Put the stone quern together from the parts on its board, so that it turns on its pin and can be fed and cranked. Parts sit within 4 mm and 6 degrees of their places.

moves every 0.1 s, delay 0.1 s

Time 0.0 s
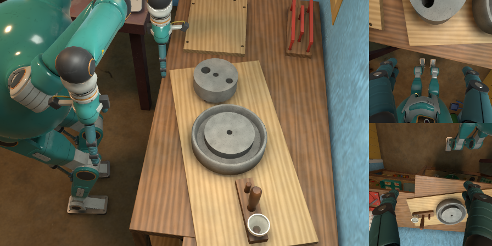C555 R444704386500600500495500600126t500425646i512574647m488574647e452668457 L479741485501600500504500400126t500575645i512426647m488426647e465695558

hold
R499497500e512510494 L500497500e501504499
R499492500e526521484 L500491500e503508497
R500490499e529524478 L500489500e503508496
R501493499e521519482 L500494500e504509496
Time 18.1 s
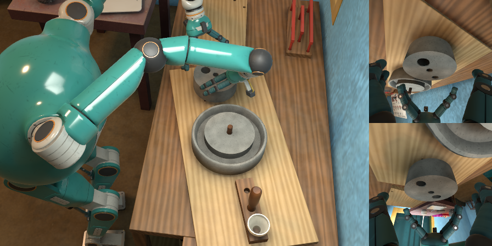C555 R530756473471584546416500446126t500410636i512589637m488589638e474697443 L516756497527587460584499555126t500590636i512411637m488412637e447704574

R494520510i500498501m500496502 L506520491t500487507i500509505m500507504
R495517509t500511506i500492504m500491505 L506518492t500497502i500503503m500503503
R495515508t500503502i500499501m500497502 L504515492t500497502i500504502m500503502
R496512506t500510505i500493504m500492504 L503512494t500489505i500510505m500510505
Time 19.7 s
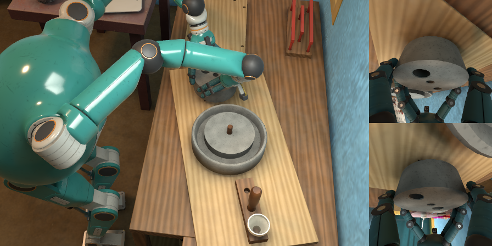C555 R527767479471584546416500446126t500420643i512578645m488581642e471703447 L519767492526588459584500554126t500581642i512429646m488420643e454710571

Ri500494502 Lt500476508i500518505m500519507
Ri500495501 Lt500467509i500526506m500527508
Ri500495500 Li500527505
Rt500507503i500497501m500497501 Lt500468507i500528504m500526507
Rt500518507i500488505m500488505
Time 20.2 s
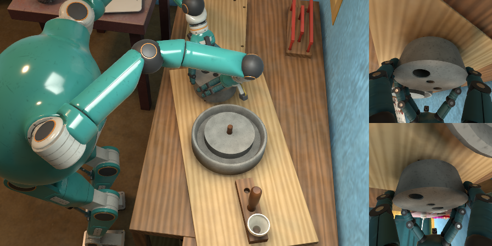C555 R527767479471584546416500446126t500419642i512572646m488581642e471703447 L519767492526588460584500554126t500577644i512431647m488423645e453710571

Rt500529508i500478506m500479507 L501501499499500500500t500469507i500527504m500526507
Rt500531508i500474506m500478507
Rt500531507i500473504m500477507
L502500499
hold
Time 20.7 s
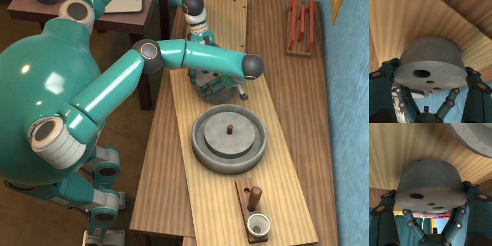C555 R527767478471584546416500446126t500424645i512570647m488578644e471702447 L518767492526588459584500554126t500577644i512431647m488423645e453710571

Ri500474505m500477507
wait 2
R498500503 L503499497
R497498505 L504498495
R497494506 L505494494
R496490506501499500500 L505489493t500470507m500527508
R496482507t500532507i500475505 L505482493t500468507i500526504
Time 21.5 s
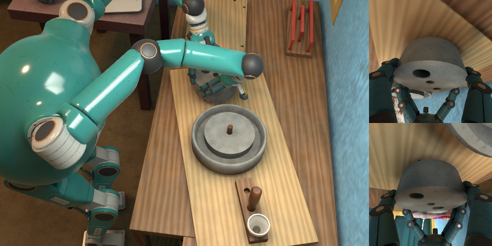C555 R527766479471584545415500447126t500424645i512571647m488578644e471702447 L519767492525588460584501555126t500576644i512431647m488423644e454709571

R494475507 L504473493e503489497
R493468506502502500500 L504466494499504498500
R493464504502506500500 L505463493499508498500
R493463500501508500500 L506462489498510498500
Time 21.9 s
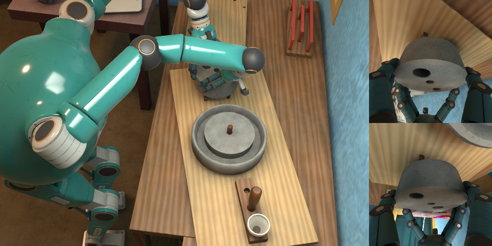C555 R527759478472585546414500449126t500424645i512571647m488578644e469698447 L519759492524588460585501553126t500576644i512431647m488423645e454706570

R494463493501510500500 L507462482498512499500
R495469481502513500500 L509468470499514499500
R496476470502514500500 L511474459499516499500
R497482464502515500500 L512481452498517499500
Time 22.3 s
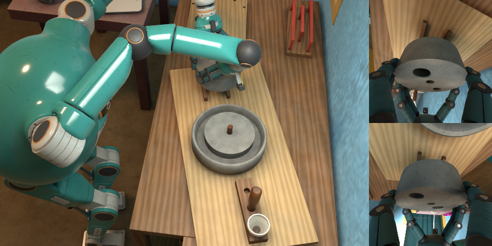C555 R527747473481585550407500464126t500424645i512571647m488578644e464690449 L521747487517588456593501538126t500576644i512431647m488423645e459704566

R498484462501515500500e492484498 L512483450498517498500
R498486462501515499500 L511485450498517499500e534497461
R498488462501515499500 L511487449498516499500
R499490462501514499500 L510489449498516499500
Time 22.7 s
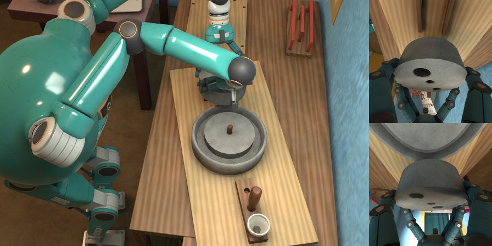C555 R528742454493584553401499488126t500424645i512571647m488578644e461685448 L526742470506588454599501514126t500576644i512431647m488423645e474705553

R499493462501514499500 L510492448497516500500
R499494463501514499500 L509493448498516499500
R500495464501513499500 L508494449498515499500
R500495468501512498500 L507493453498514500500
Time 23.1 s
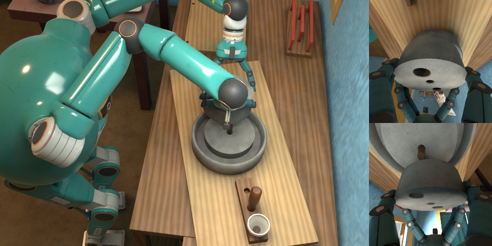C555 R528741435505585553401499512126t500424644i512570647m488577644e463682445 L530742451495588453599501490126t500576644i512431647m488423645e485706534

R500494475501510498500 L505493459498512500500
R500494484501507498500 L502493469498509499500
R500494492501503498500 L500493478498505499500
R499494499501501498500 L498493486498503500500
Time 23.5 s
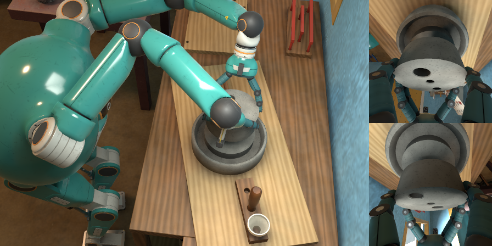C555 R529742421515584552404499529126t500424645i512570647m488577644e467680442 L534742436487588455596500472126t500576644i512431647m488423645e491706515

L497493490
hold
R500493506
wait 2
R498499505 L495497492499500499500
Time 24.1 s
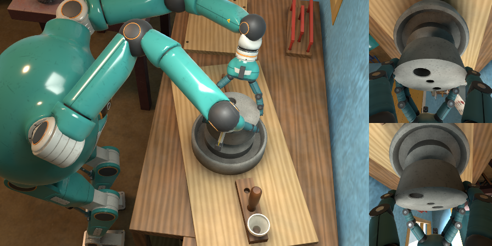C555 R529742420516584551405499530126t500424644i512570647m488577644e467680442 L534742435486588455596501471126t500576644i512431647m488423645e491706514

R497503504502498497500 L494501491500500499500
R498504505 L495503491500501499500
R499503506 L497502492
R499504506 L497503493
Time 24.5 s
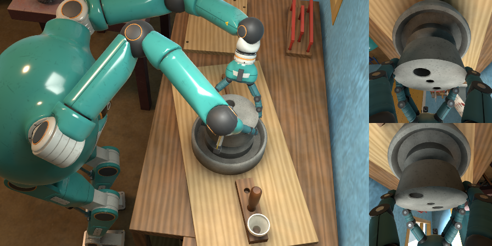C555 R528745420516584552405500530126t500424644i512570647m488577644e467681442 L533745435487589456596500471126t500576645i512431647m488423645e491707515

R499505506 L496505493
R499506506 L496505493
R500506506 L497505493
R500505506 L497505493
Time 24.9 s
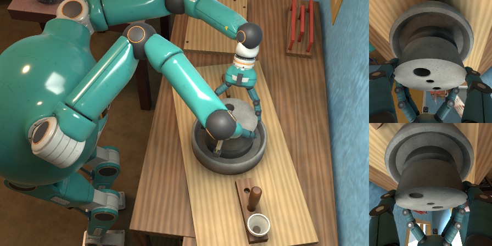C555 R528750420517584552405500530126t500424644i512570647m488577644e468684442 L533749435487589456596500471126t500576645i512431647m488423645e491710516

R500504506 L497504493
R500503506 L497502493
R500501506 L497500493
R500501506 L497501493
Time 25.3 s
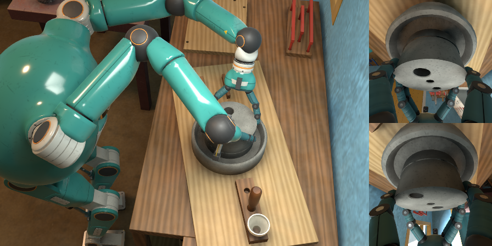C555 R528753420517583552405501530126t500424644i512570647m488577644e469686442 L533753435488589456596499471126t500576644i512431647m488423645e491712516

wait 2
R499501505t500516505i500487503m500489504 Lt500485505i500513503m500513505
R499501504t500500501i500500501m500500501 L498500495t500501500i500501500m500500501
R499501502t500499500i500502500m500502499 L498500497t500502500i500499500m500499499
R499501500t500499499i500503499m500503498 L499500499t500503499i500497500m500498498
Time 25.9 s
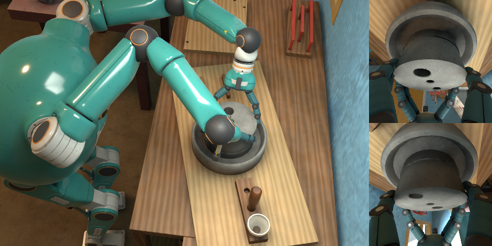C555 R528753420517583553405501530126t500421644i512571647m488579644e470686442 L533753435488589455596499471126t500578644i512430647m488421645e491712516

R498501498t500499499i500504498m500504497 L500500501t500502499i500496500m500498498
R498500497t500493495i500510494m500509494 L500500502t500506496i500490496m500493495
Rt500491494i500511494 L500500502t500510493i500488493m500490493
R499499499t500494496i500509495m500504498 Lt500507495m500494496
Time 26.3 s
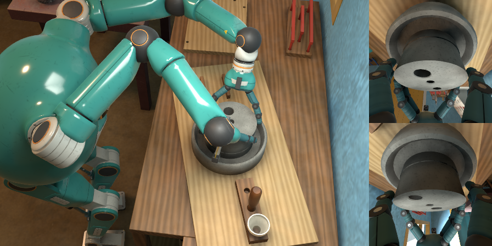C555 R528754419517583553404501529126t500417641i512578644m488584640e470686442 L533753435487588455596499471126t500583641i512423645m488417641e491712517

Rt500498499m500499501 Lt500502498m500499500
hold
R500498499 L500498501t500499501
R499491494499500500500i500501499 L501490505
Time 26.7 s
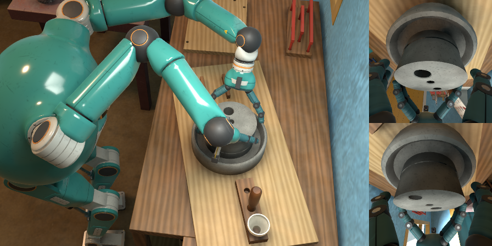C555 R527753419517583553404501529126t500413638i512584640m488585640e470686442 L533753436487588455596499471126t500587638i512415640m488414639e491712517

R498483488497499500500t500506504i500495503m500496503 L503480511m500501500
R498477480495498501500t500514507i500488506m500488506 L503473519
R501475472494496501500m500488506 L502470526
R509480464491495502500t500511504i500489504m500488504 L500472530
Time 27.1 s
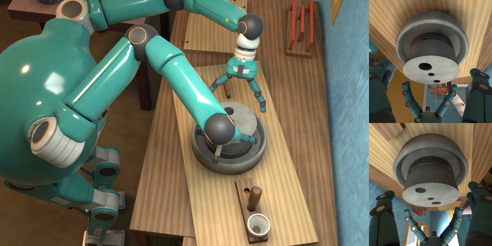C555 R527746412515586549404502527126t500421643i512578644m488579644e470683440 L534744442487588455596499471126t500587638i512415640m488415640e490709519

R516488457487494503500i500490502m500491502 L498477532
R521494454486493502500i500486501m500486501 L496482534
R522496454486493502500t500503500i500488500m500487500e521502473 L494485536
R521497455486494502500t500506500i500489500m500488500 L493486537
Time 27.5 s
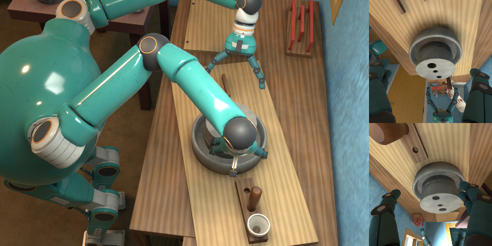C555 R534741393508594534401503517117t500429646i512563647m488564647e478682431 L533735456487588455596499471126t500587638i512415640m488415640e487704529

R521499455487494502500t500510500i500489500m500488500 L494486536
R519505456487494502500t500510500i500488500m500488500 L494487535
R516511458487494501500t500509500i500495500m500495500 L495488533
R513516462490495501500t500509500i500495500m500495500 L496491526
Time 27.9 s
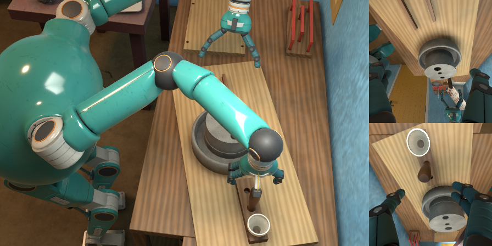C555 R543743371502599513400501506090t500441646i512549647m488548647e489687416 L530728474487588455596499471126t500587638i512415640m488415640e480702542

R510521466492496501500t500509499 L497494517
R507524470493497500500t500509499m500498500 L498497507
R505524474494498500500t500504500i500494500m500494500
R503518482496499500500t500501500i500499500m500499500 L500499500
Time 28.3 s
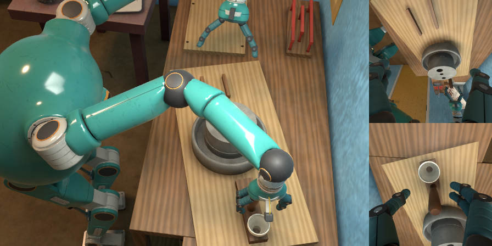C555 R546752358500600503400500501079t500451645i512546647m488546647e493693410 L529727478487588455596499471126t500587638i512415640m488415640e479701544

R502512489498499500500t500503500i500496500m500496500
R501506495499499500500t500502500i500502500m500502500
R500502498
hold
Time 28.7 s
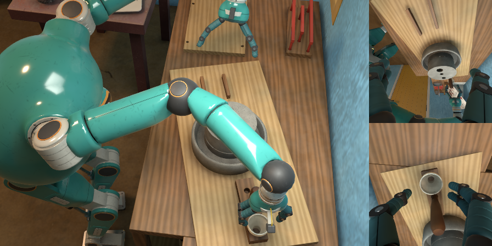C555 R547756354500600500400500499075t500453645i512545647m488544647e495697407 L529727478487588455596499471126t500587638i512415640m488415640e479701544

hold
hold
R499508500t500505500i500495500m500496500
R499516500
R499518500i500496500
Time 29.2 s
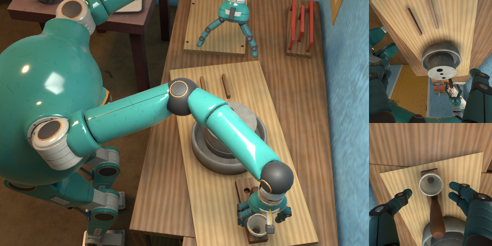C555 R547759354500600500400500500072t500455646i512544647m488544647e495697408 L529727478487588455596499471126t500587638i512415640m488415640e479701544

R500516500t500503500i500498500m500497500
R500514500t500500499m500499500
R500511500t500501500
R499506500
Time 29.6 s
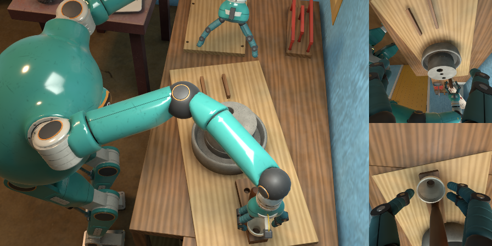C555 R547766354500600500400500500066t500458645i512541647m488541647e496702408 L529727478487588455596499471126t500587638i512415640m488415640e479701544

R500502500
hold
Rt500504500i500496500m500496500
Rt500505500i500495500m500495500
Rt500505500i500495500m500495500
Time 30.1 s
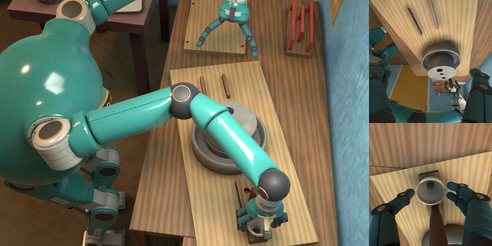C555 R547766354500600500400500500064t500459645i512540647m488541647e496702408 L529727478487588455596499471126t500587638i512415640m488415640e479701544

Rt500505500i500495500m500495500
Rt500505500i500495500m500495500
Rt500502500i500499500m500499500
Rt500505499i500497499m500496499
Rt500509498i500494499m500493499
Rt500510498i500493499
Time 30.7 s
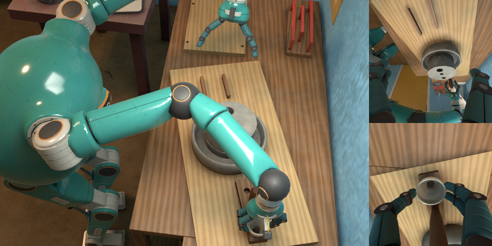C555 R547766354500600500400500500054t500464646i512535647m488536647e496702408 L529727478487588455596499471126t500587638i512415640m488415640e479701544

Rt500511498i500492499m500491499
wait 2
R500497500
R500492500
R500485500
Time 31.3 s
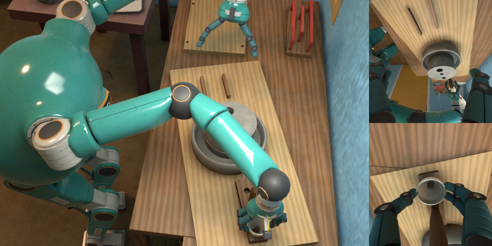C555 R547766354500600500400500500052t500465645i512534647m488535647e496702408 L529727478487588455596499471126t500587638i512415640m488415640e479701544

R500479500e496486500
R500469500
R500460500
R500453500
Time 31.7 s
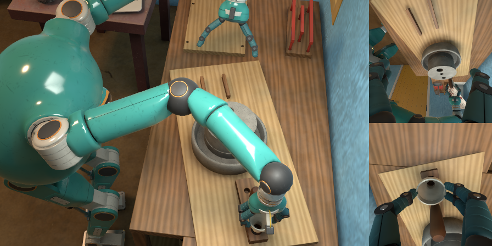C555 R547756354500600500400500500052t500465645i512534647m488535647e495696408 L529726478487588455596499471126t500587638i512415640m488415640e479701544

R500449502
R498451509
R496460519
R494476535
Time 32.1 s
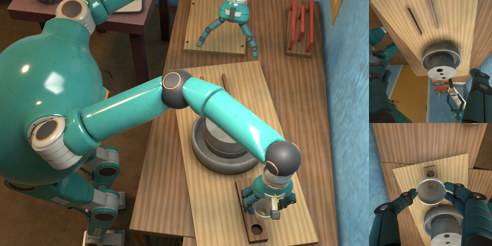C555 R546735355500600500400500500052t500465645i512534647m488535647e492686406 L529727478487588455596499471126t500587638i512415640m488415640e479701544

R491491547
R490499553
R490500554e479501540
R489500553e477500537 L500500500
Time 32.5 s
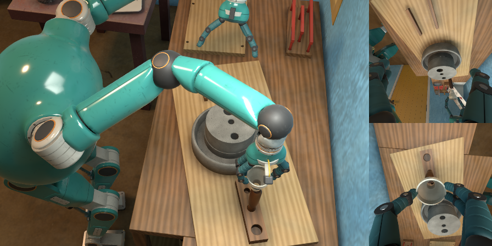C555 R543729374500600500400500500052t500465645i512534647m488535647e486684420 L529727478487588455596499471126t500587638i512415640m488415640e479701544

R489500553
R490500553
R490501554
R489500554
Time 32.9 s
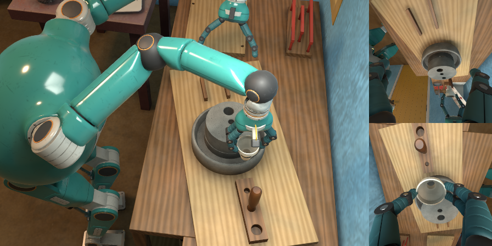C555 R538729397500600500400500500052t500465645i512534647m488535647e476686436 L529727478487588455596499471126t500587638i512415640m488415640e479701544

R490500553
R490500551
R491502548e479506518
R492503541e483505514
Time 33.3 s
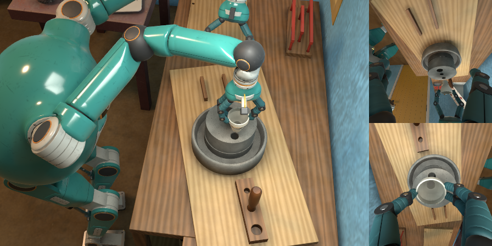C555 R533729420500600500400500500052t500465645i512534647m488535647e466690447 L529727478487588455596499471126t500587638i512415640m488415640e479701544

R493505534e486505511
R495505525e488499507
R497504517e491493503
R499502508e495495501
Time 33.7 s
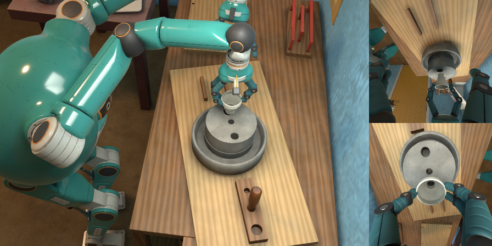C555 R530731435500600500400500500052t500465645i512534647m488535647e459691452 L529727478487588455596499471126t500587638i512415640m488415640e479701544

Re499499500
hold
hold
hold
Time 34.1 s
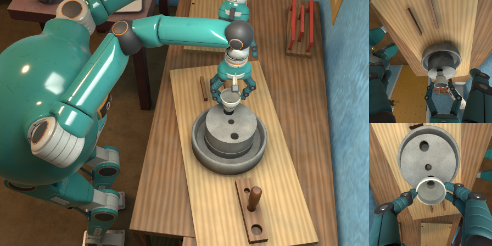C555 R530732437500600500400500500052t500465645i512534647m488535647e458690452 L529727478487588455596499471126t500587638i512415640m488415640e479701544

R500502499
R500505499501500501500
R500508499
R500508499e499499500
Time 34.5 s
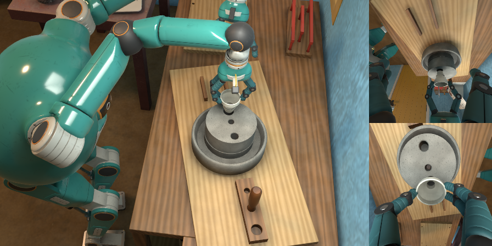C555 R530733437499600501400499500052t500465645i512534647m488535647e459690452 L529727478487588455596499471126t500587638i512415640m488415640e479701544

R500509500e498497500
R500508500e499497500
R500509500e498499501
R500509500e498500501
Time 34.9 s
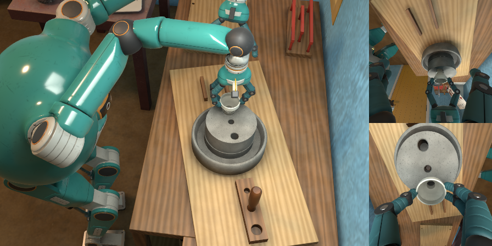C555 R530737437499600501400499500052t500465645i512534647m488535647e458690452 L529727478487588455596499471126t500587638i512415640m488415640e479701544

R500508500e498501501
R500505500e499499500
R500502500
hold
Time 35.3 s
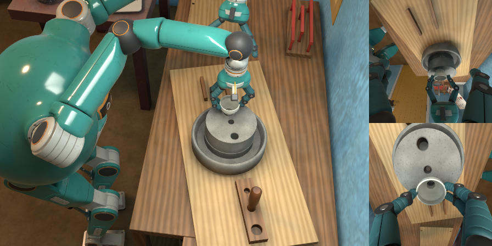C555 R530740437499600501400499500052t500465645i512534647m488535647e458689452 L529727478487588455596499471126t500587638i512415640m488415640e479701544

hold
Rt500505499i500496499m500495499
Rt500499500i500499500m500499500
Rt500498500i500502500m500502500
Rt500497500i500503500m500503500
Rt500497500i500504500m500504500
hold
Rt500498500m500501500
hold
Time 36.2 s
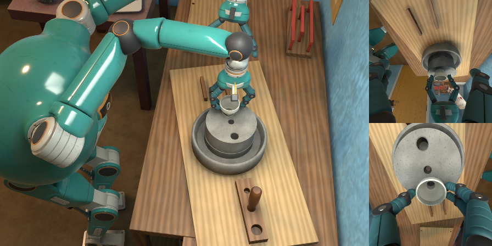C555 R530740437499600501400499500060t500461645i512538647m488539647e458689452 L529727478487588455596499471126t500587638i512415640m488415640e479701544

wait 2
R500490500
R500480499t500504500i500496500m500496500
R502475491t500505500i500495500m500495500
R505477481t500505500i500495500m500495500
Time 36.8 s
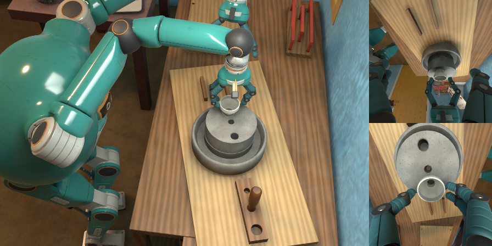C555 R530736437499600501400499500060t500461645i512538647m488538647e458688452 L529727478487588455596499471126t500587638i512415640m488415640e479701544

R507486467t500505500i500495500m500495500
R509497456t500501500i500499500m500499500
R511502450t500504500i500497500m500497500
R511503450499500500500t500502500m500497500e520492479
